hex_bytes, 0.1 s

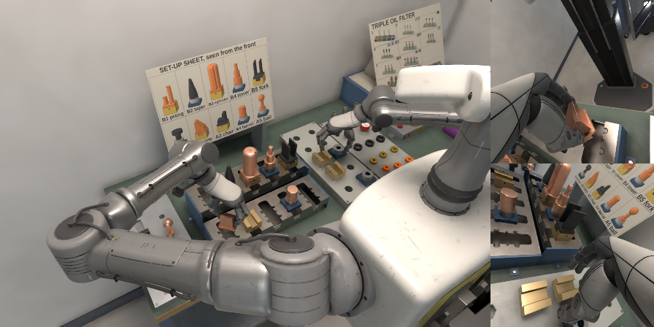R 313 853 917, 0 100 -1, -97 0 23, 67, tips 12 9 134, 26 92 136, 7 92 136, -11 44 71. L -51 840 606, 0 100 0, -96 0 28, 32, tips 15 -26 134, 25 -75 135, 7 -75 135, -11 -47 60. Base. Camera 975, 0 71 70, 100 0 0

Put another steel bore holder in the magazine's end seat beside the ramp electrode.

73A7CC83680F7FE8685B480080080080080080080080080080080080076B7BD7E17FF80B987D5B800800800800800800800800800800800800800800800
